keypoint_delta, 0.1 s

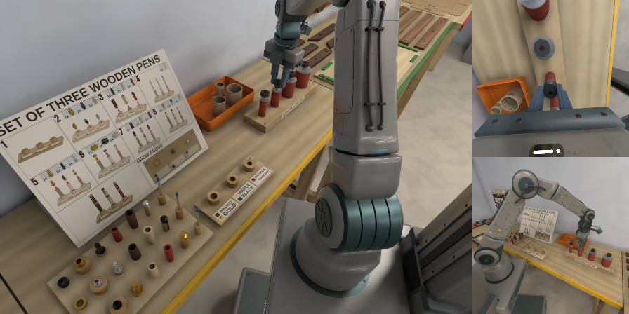R 161 513 810, 0 100 0, 72 0 -70, 25. Base. Camera 1495, 4 73 68, 100 -5 0

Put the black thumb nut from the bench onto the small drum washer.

R499501500526500489473500513 B500500500
